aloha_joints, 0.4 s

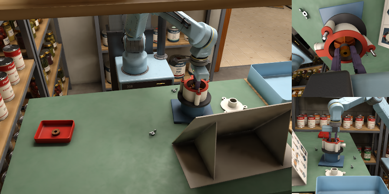R joints 6 35 41 80 -49 87 -75, 587 172 146, 0 -1 -100, 100 -7 0, 22. Torso joints 423. Base. Camera 1390 -173 721, -78 14 -61, 17 98 1
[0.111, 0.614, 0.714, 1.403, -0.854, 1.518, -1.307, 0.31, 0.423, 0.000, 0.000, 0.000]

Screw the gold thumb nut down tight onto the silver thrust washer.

[0.007, 0.592, 0.561, 1.373, -0.766, 1.504, -0.510, 0.00, 0.423, 0.000, 0.000, -0.001]
